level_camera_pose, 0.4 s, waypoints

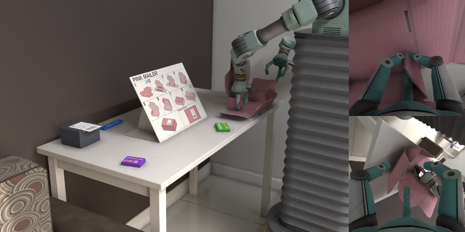R 579 476 2283, -38 69 -61, -32 -72 -62, 80, tips 0 -49 147, 42 24 146, -41 24 147. L 338 597 2049, -1 100 0, -29 0 -96, 1, tips 0 15 145, 5 2 145, -5 2 145. Base. Camera 1373, 0 30 95, 100 0 0
R645619821462569439468428438080t500500500i500500500m500500500 L585649762499600500471500404001t500500500i500500500m500500500 B500500500

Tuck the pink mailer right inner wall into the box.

R650640818442557441487423438081t500501500 L585653761500600500471500404010t500485493i478508486m522508486
